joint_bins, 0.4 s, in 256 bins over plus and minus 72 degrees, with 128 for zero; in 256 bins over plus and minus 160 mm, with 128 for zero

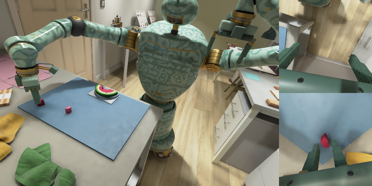R joints 130 48 -124 63 -98 94 -163, 650 -442 804, 0 0 -100, 60 80 1, 27. L joints 151 53 -72 121 -104 154 -161, 344 226 1077, 0 0 -100, 0 100 0, 110. Torso joints 125. Base. Camera 977 78 1218, -81 -21 -55, -34 93 15

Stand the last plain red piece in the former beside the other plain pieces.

128 128 128 128 128 128 128 29 128 128 128 128 128 128 128 255 128 128 128 128
